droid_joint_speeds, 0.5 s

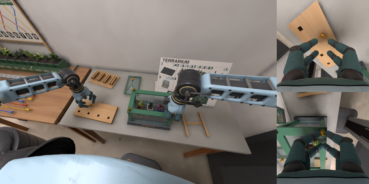R joints 99 35 -104 122 -88 79 78, 365 -75 183, 0 0 -100, -99 -12 0, 8, tips 19 -12 130, 19 12 131, -19 5 128, -19 -5 128. L joints 88 91 -110 116 -100 70 -3, 360 407 91, 0 0 -100, 87 -49 0, 24, tips 18 20 131, 19 -20 131, -19 -20 131, -19 20 131. Torso joints 763. Base. Head 15 53. Camera 125 21 634, 58 15 -80, 26 -97 0

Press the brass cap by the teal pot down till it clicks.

[-0.01, 0.00, -0.01, 0.00, -0.02, -0.01, 0.00, 0.88, 0.000, -0.043, 0.018, 0.000, 0.062, 0.032, 0.000, 0.044, 0.023, 0.000, -0.041, 0.021, 0.00, 0.01, 0.00, 0.00, 0.00, 0.00, 0.00, 0.74, 0.000, 0.006, 0.000, 0.000, -0.005, -0.002, 0.000, -0.007, 0.000, 0.000, 0.007, -0.001, 0.000, 0.000, 0.000, 0.000, 0.00, 0.00]
